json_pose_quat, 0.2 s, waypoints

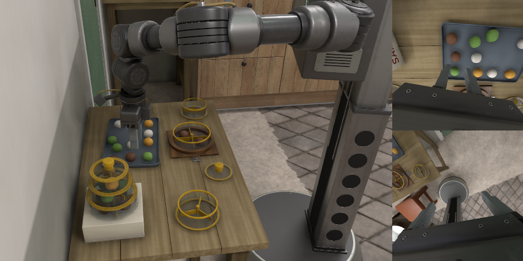R 352 -160 333, 0 0 -100, 0 -100 0, 110. L 577 324 64, 0 -1 -100, 0 -100 1, 34. Base. Camera 349 1200 687, 6 -83 -55, -100 -9 2
{"right": {"position": [0.352, -0.160, 0.333], "rotation": [0.001, -1.000, 0.000, -0.001], "gripper": 0.110}, "left": {"position": [0.577, 0.324, 0.064], "rotation": [0.003, 1.000, 0.002, 0.000], "gripper": 0.034}, "base": [0.000, 0.000, 0.000]}

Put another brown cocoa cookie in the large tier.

{"left": {"position": [0.600, 0.333, 0.050], "rotation": [0.000, 0.999, 0.046, 0.001]}}
